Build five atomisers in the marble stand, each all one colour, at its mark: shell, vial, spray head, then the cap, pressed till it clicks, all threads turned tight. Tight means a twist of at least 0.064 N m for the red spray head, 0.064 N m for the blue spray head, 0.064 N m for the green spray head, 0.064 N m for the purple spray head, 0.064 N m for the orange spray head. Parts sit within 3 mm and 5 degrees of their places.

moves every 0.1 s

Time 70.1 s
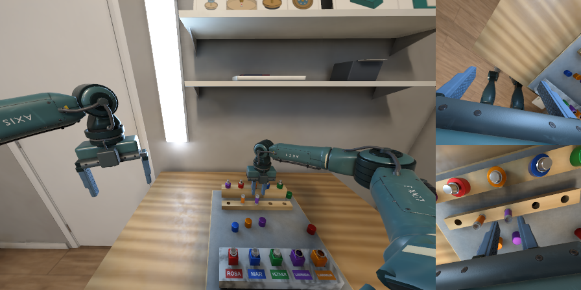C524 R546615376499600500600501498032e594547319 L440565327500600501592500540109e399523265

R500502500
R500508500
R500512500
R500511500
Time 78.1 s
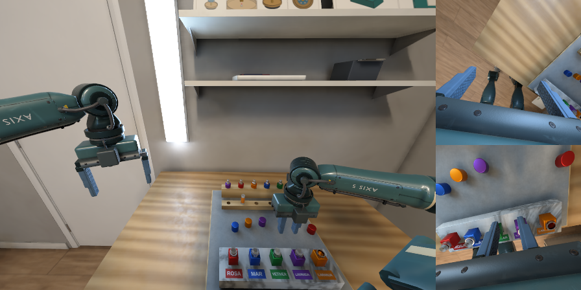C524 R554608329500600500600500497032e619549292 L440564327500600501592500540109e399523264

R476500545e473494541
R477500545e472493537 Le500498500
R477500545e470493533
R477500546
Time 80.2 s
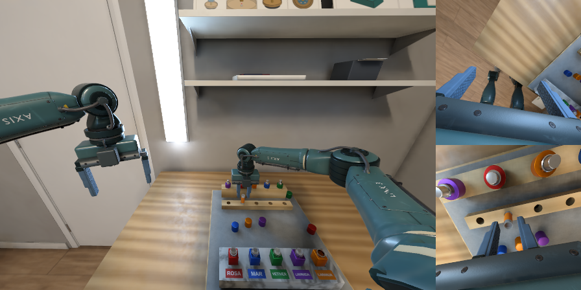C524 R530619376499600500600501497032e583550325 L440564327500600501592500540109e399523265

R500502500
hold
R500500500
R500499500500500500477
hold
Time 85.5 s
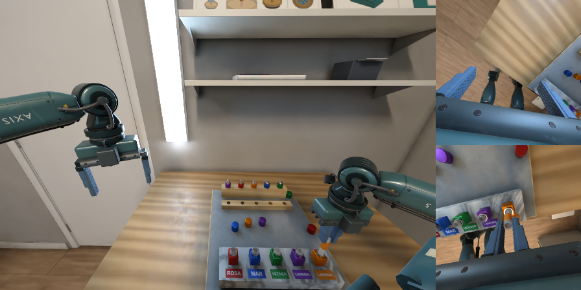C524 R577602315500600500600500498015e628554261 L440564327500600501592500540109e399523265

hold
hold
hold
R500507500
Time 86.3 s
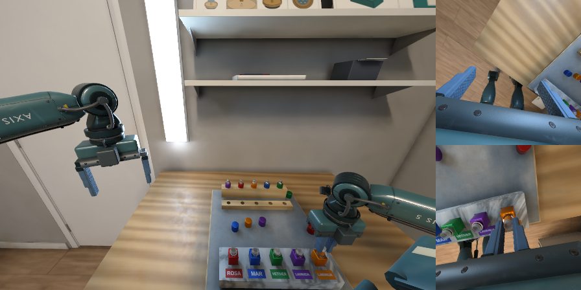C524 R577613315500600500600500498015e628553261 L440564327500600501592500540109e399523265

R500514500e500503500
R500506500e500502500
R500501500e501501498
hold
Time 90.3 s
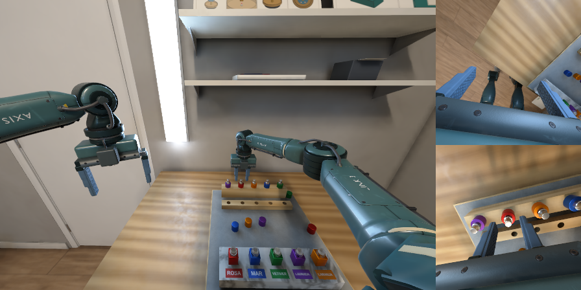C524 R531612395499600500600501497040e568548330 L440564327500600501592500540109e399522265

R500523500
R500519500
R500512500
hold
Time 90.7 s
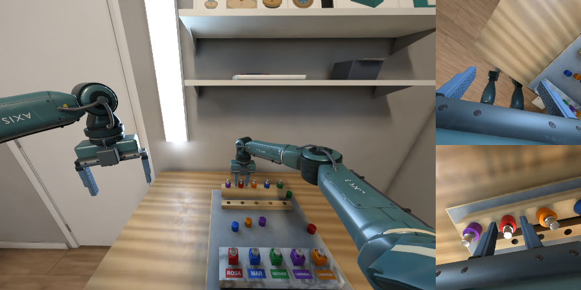C524 R531619395499600500600501497040e567552330 L440564327500600501592500540109e399522265

R499502500
R499500500
hold
R501499500500500500481
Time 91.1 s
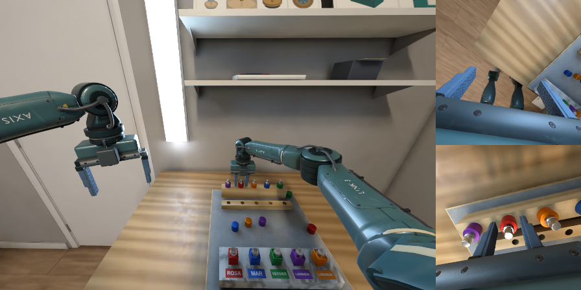C524 R531619395499600500600501497040e567552330 L440564327500600501592500540109e399522265

hold
R500500500
hold
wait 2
R500498500
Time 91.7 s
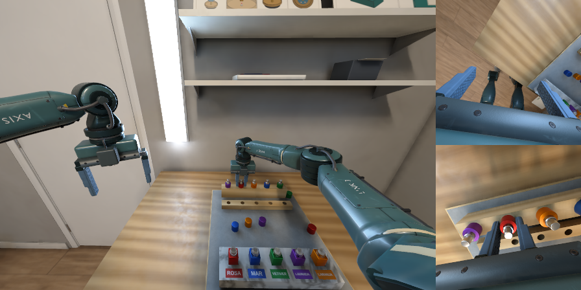C524 R531619395499600500600501497027e567552330 L440564327500600501592500540109e399522265

R500489500
R500477500
R500466500
R499461498
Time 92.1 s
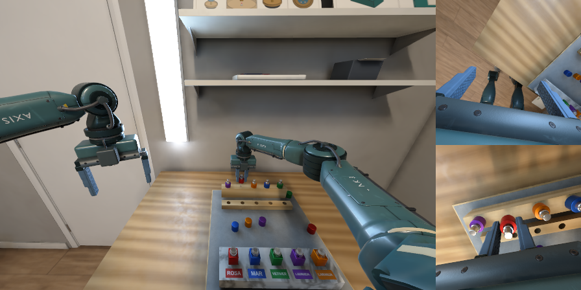C524 R531610395499600501600501498027e568548330 L440564327500600501592500540109e399522264

R496470483e516482495
R493481466e527486492
R491489455e531491489
R490494451e528495489
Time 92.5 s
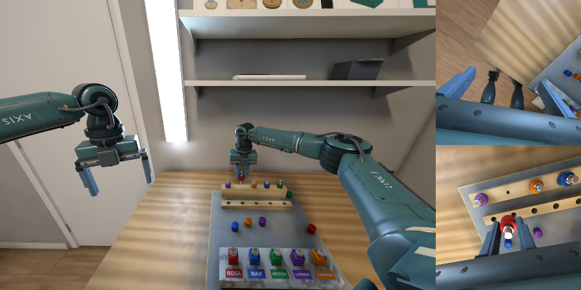C524 R527600382499600501600501498027e578542327 L440564327500600501592500540109e399523265

R489496450e523497490
R489497450e519498491
R489499449e515497492
R489499450
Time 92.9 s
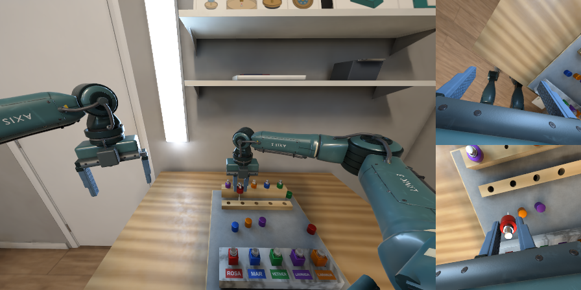C524 R522598360499600501600501498027e587540322 L440564327500600501592500540109e399523265

R489499450
R489499450
R489500450
R489500450
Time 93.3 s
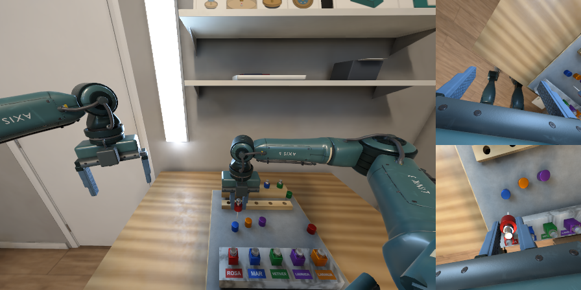C524 R518598341500600501600500498027e590540320 L440564327500600501592500540109e399523265

R489500453
R490500457e493494503
R492501466
R495500477
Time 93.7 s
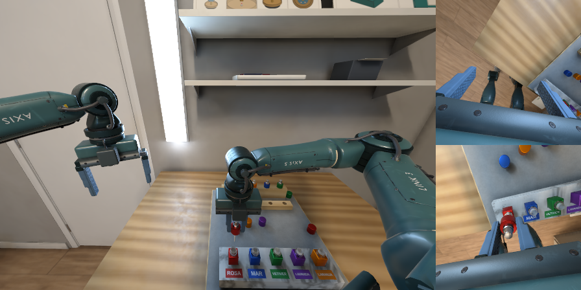C524 R513598320500600501600500498027e588538322 L440564327500600501592500540109e399523265

R498500489
hold
R500500500
hold
R499501500
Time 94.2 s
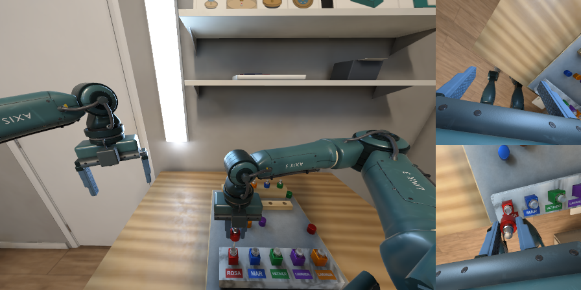C524 R513598317500600500600500498027e587538322 L440564327500600501592500540109e399522265

R500504501
R500508501
R500514500
R500520499
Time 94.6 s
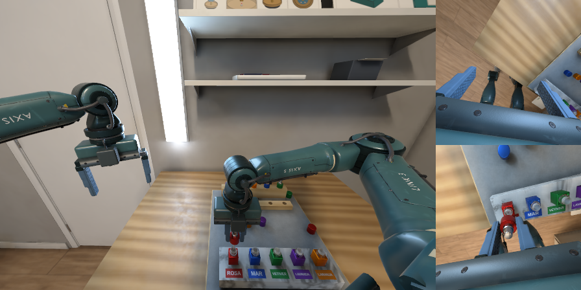C524 R512603317500600500600500498027e587539322 L440564327500600501592500540109e399522265

R500523500
R500522500
R500518500
R500513500
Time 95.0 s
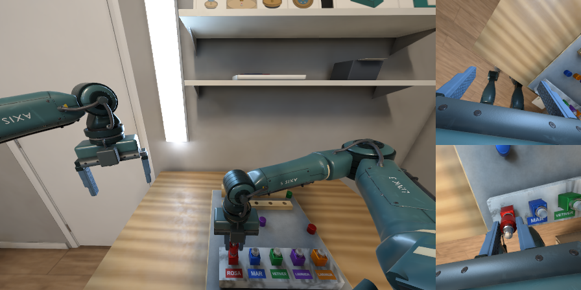C524 R512612317500600500600500497027e586544323 L440564327500600501592500540109e399522264

R500509500
R500506500
R500504500
R500503500
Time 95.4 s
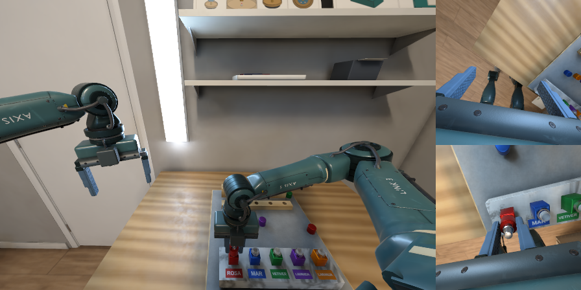C524 R513614317500600501600500497027e586545323 L440564327500600501592500540109e399522265

R500502500
hold
hold
R500500500500515500500
R500500500500533500500e501500500
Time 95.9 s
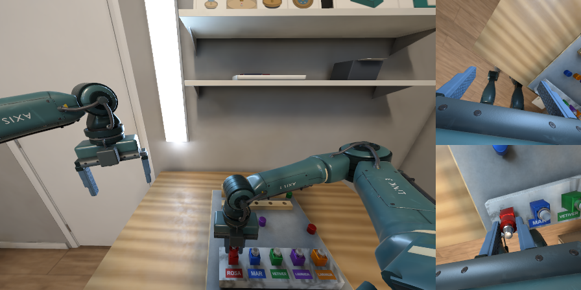C524 R513614317500600501599500488027e586546324 L440564327500600501592500540109e399522265

R500500500500545501500
R500500500500552501500e501500499
R500501500500557500500
R499501500500557500500
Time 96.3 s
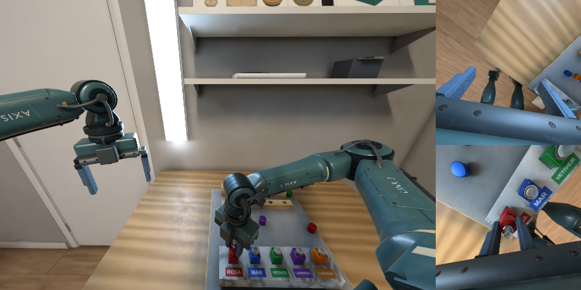C524 R512613317500600500563501422027e586544324 L440563327500600501592500540109e399522265

R500500500500557501500
R500500500500557501500e501500500
R500500500500558500500
R500501500500558500500
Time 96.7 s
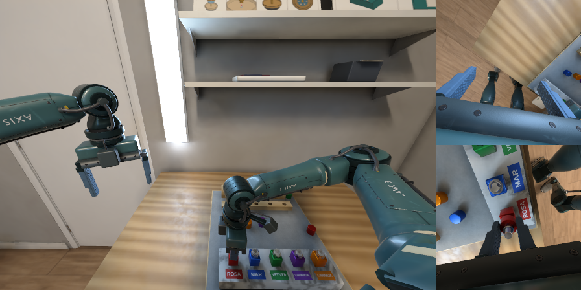C524 R512616317500600500480500402027e586548324 L440565327500600501592500540109e398523265

R500501501500557500500e500502500 Le501501500
R500500501500557500500
R500500500500557500500
R500500500501557500500e500502501
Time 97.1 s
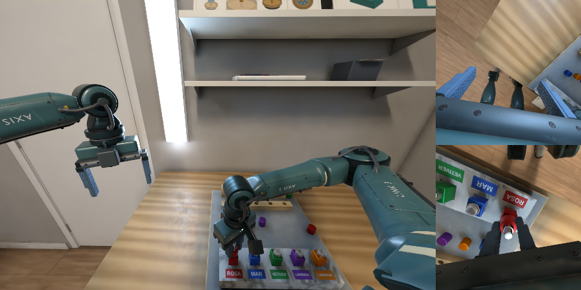C524 R512615317500600500412500452027e586549323 L440565327500600501592500540109e399522264

R500500500500557500500
R500500500500557500500e500501501
R500500500500557500500
R500500500500557500500
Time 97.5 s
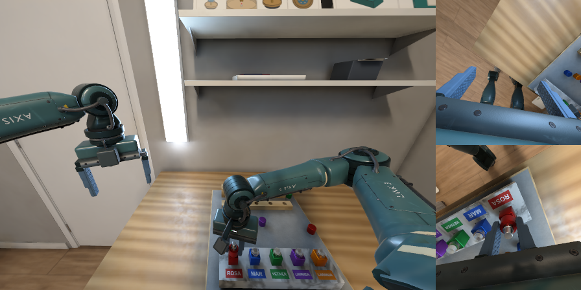C524 R512615317500600500404500526027e586549323 L440564327500600501592500540109e399522264

R500500500500557500500e501502500
R500500500500553500500
R500500500500533500500
hold
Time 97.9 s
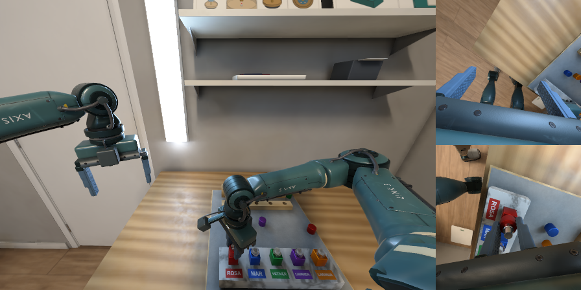C524 R513615317500600500454500589027e586550323 L440564327500600501592500540109e399522264

hold
hold
R500500500500485500510e500495501
R500500500500469500509
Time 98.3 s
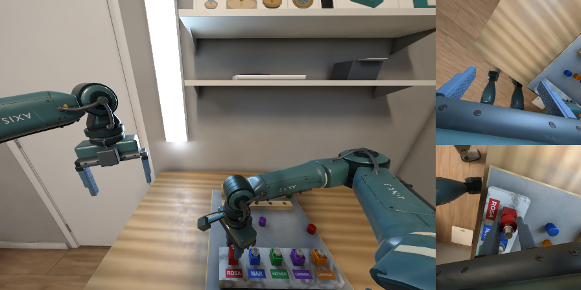C524 R513615317500600500447500585033e586549323 L440564327500600501592500540109e399522264

R500500500500458500500
R500500500500450500500
R500500500500447500500
R500500500500446500500e500497501
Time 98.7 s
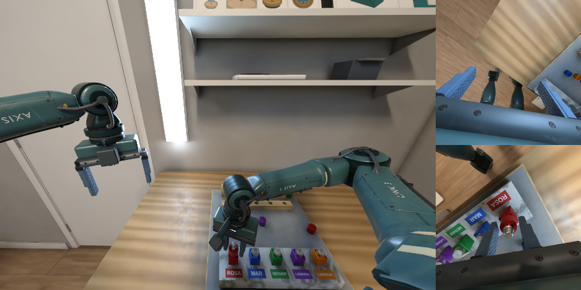C524 R513615317500600500404500529036e586549323 L440564327500600501592500540109e399522264

R500500500500446500500
R500500500500446500500
R500500500500446500500e500497500
R500500500500446500500
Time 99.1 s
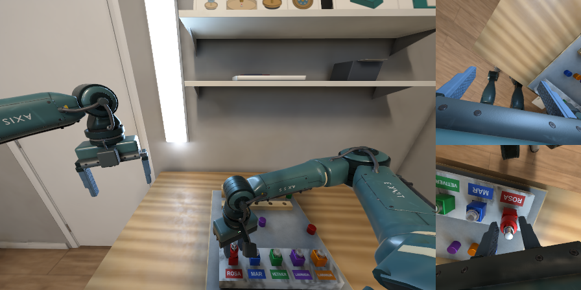C524 R513616317500600500414500449036e586548323 L440565327500600501592500540109e399522264

R500500500500446500500
R500501499500446500500
R500500500500445500500e499496500 Le501500500
R500500500500445500500
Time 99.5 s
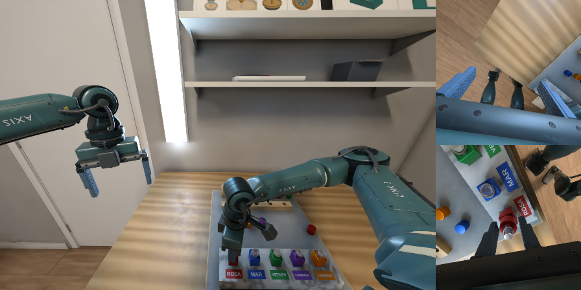C524 R513616317500600500480500402036e586547323 L440565327500600501592500540109e399522264

R500500500500446500500
R500500500500447500500
R500500500500446500500e499497500
R500500500500445500500
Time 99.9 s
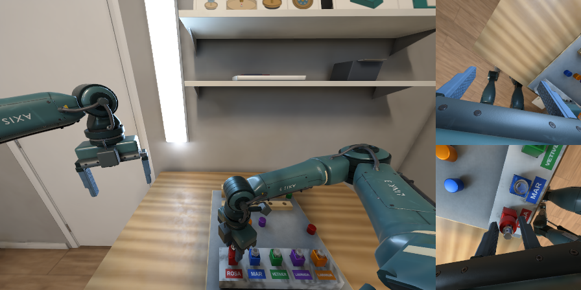C524 R512615317500600500558501419036e586546323 L440565327500600501592500540109e399522264

R500500500500445500500
R500499500500446500500
R501500500500446500500e498495500
R501500500500447499500 Le500502501
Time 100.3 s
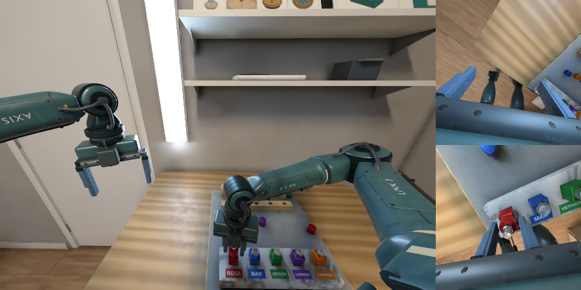C524 R513616317499600500599501489036e586546323 L440565327500600501592500540109e399522264

R500500500500446500500
R500500500500446500500
R500500500500446500500e499496500
R500500500500446500500
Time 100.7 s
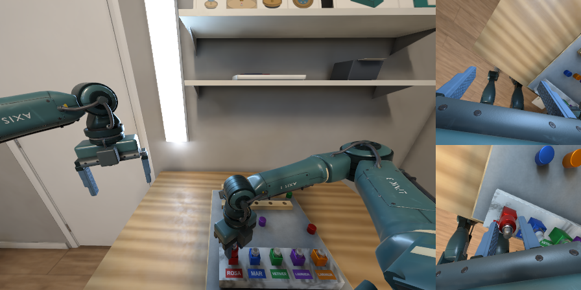C524 R513615317499600500575500566036e586544323 L440564327500600501592500540109e399522264

R499499501500446500500
R500500500500450500500
R500501500500469500500
R500500500500489500500
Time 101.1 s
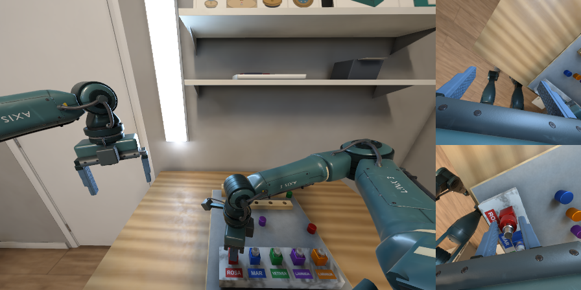C524 R513614317499600500517500598036e586544323 L440564327500600501592500540109e399522264

R500500500
hold
R500500500501503500485
R500500500500515500500e500497500
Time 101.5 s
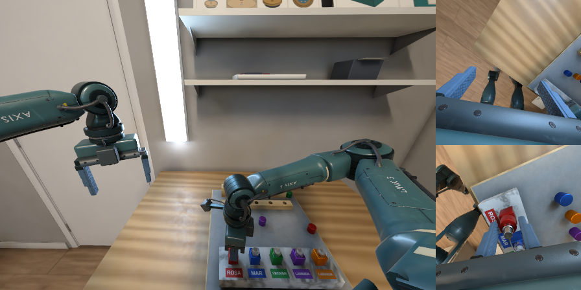C524 R513614317499600501517500598035e586544323 L440564327500600501592500540109e399522264

R500500500500530500500
R500500500500542500500
R500500500500550500500
R500500500500554500500e500500501
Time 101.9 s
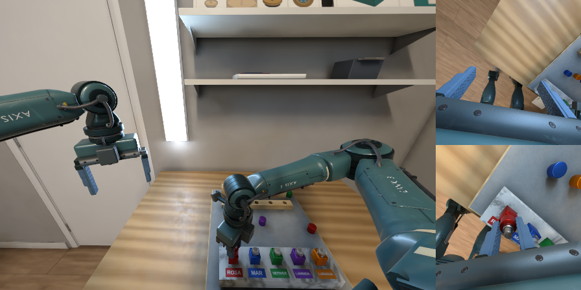C524 R513614317499600500570500572027e586544323 L440563327500600501592500540109e399522264

R500500501500554500500 Le499499500
R500501500500554500500e500502500
R500500500500554500500
R500500500500555500500
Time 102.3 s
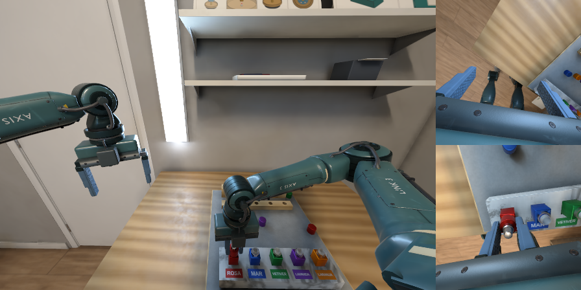C524 R513615317500600500600500497027e586546323 L440564327500600501592500540109e399523264

R500500500500555500500e500501500
R500500500500554500500
R500500500500554500500
R500500500500554500500e501500500
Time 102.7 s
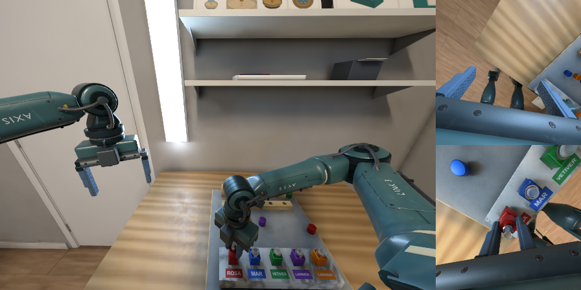C524 R512615317500600500572500431027e586547324 L440564327500600501592500540109e399523265

R500500500500554500500
R500500500500554500500
R500500500500555500500e501501500
R500500500500554500500
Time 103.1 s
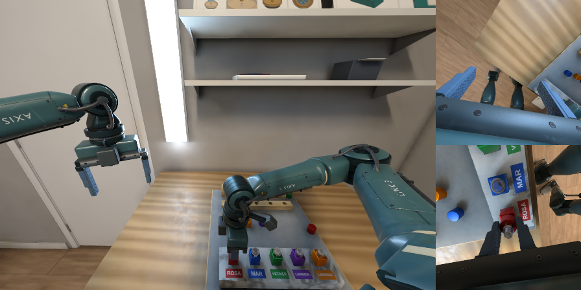C524 R512615317499600500487500401027e586547323 L440564327500600501592500540109e399522264

R500500500500554500500
R500500500500554500500e499500500
R500500500500554500500
R500500500500554500500
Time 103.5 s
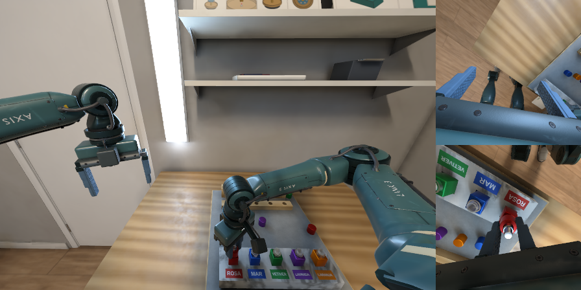C524 R512615317500600500418500442027e586548323 L440564327500600501592500540109e399523264

R500500500500555500500
R500500500500554500500e501501501
R500500500500554500500
R500500500500554500500
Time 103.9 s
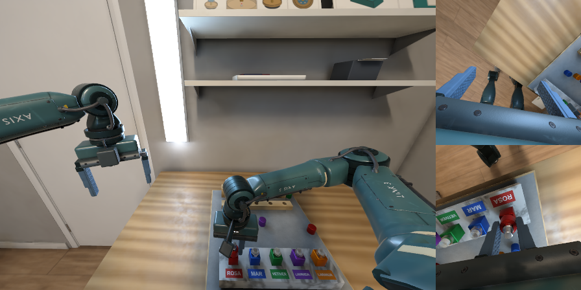C524 R512615317500600500402500522027e586549323 L440564327500600501592500540109e399523265

R500500500500554501500e502502499
R500500500500554501500
R500500500500550500500
R500500500500531500500
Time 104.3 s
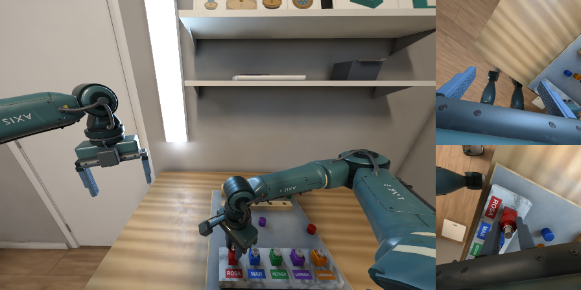C524 R513615317500600500448499585027e587551323 L440564327500600501592500540109e399523265

R500500500500511500500
hold
hold
R500500500500485500510e499495501
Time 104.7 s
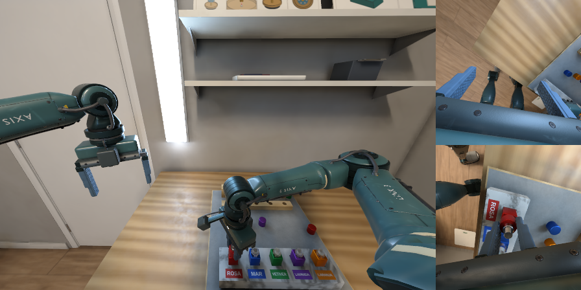C524 R513615317500600500457499590027e587551323 L440564327500600501592500540109e399523265

R500500500500469500509
R500500500500457500500
R500500500500450500500
R500500500500447500500
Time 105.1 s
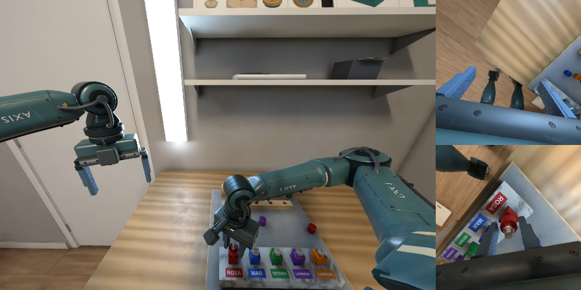C524 R513615317500600500413499549036e587549323 L440564327500600501592500540109e399522264

R500500500500446500500e499496501
R500500500500446500500
R500500500500446500500
R500500500500446500500
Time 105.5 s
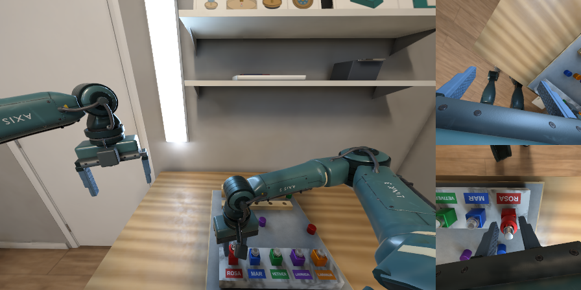C524 R513615317500600500405500469036e586549323 L440564327500600501592500540109e399523265

R500500500500446500500e499497501
R500500500500447500500
R500500500501446500500
R500500500500446500500e500496500 Le501500500
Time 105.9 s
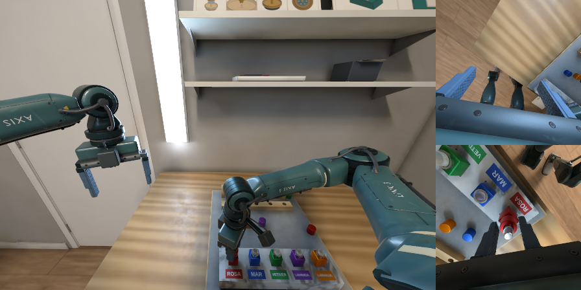C524 R513616317500600501459500409036e586549323 L440565327500600501592500540109e398523265

R500500500500446500500
R500500500500446500500
R500500500500446500500
R500500500500446500500e500496500
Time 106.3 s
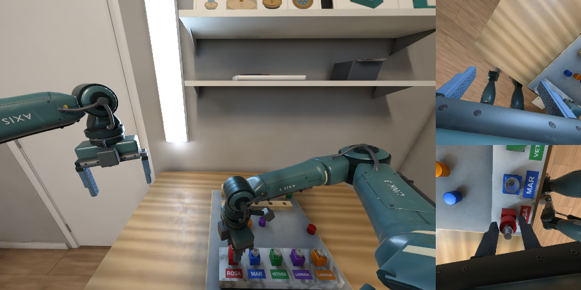C524 R513616317500600500540501408036e586547323 L440564327500600501592500540109e399522264

R500500500500446500500
R501500500500446500500
R501500500500446500500
R500500500500446499500e499497501
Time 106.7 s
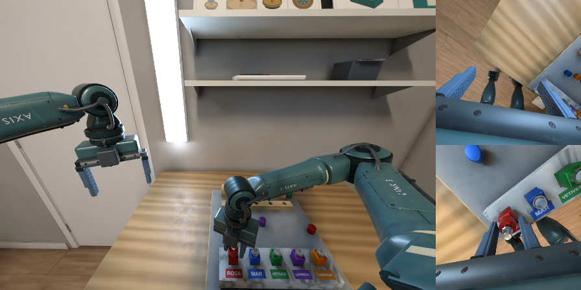C524 R513615317499600500595501467036e586546323 L440564327500600501592500540109e399522264

R500500500500447499500
R500500500500446500500
R500500500500446500500e501498500
R500500500500446500500
